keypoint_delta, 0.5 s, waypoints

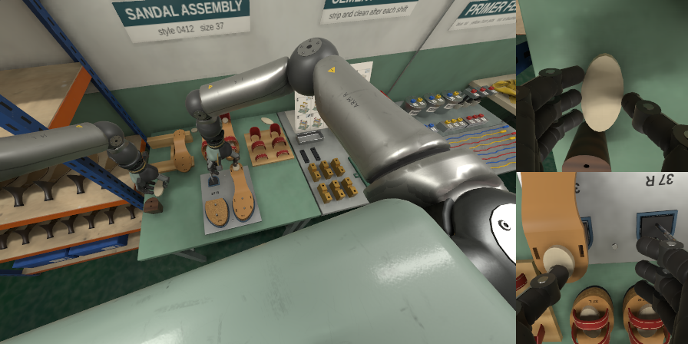R -137 602 404, 4 100 2, -97 5 -23, 61, tips 0 -41 145, 23 39 147, 0 39 147, -23 38 147. L -428 660 336, -2 100 -1, 98 2 17, 36, tips 0 27 144, 23 -24 147, 0 -26 146, -23 -25 146. Base. Head -19 58. Camera 708, 0 85 53, 100 0 0

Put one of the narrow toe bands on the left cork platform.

R555488525492502498501499500t500500501i500499500m500500500r500500500 L575471485486499498515501504t500498500i500501499m500503500r500500500 B500500500
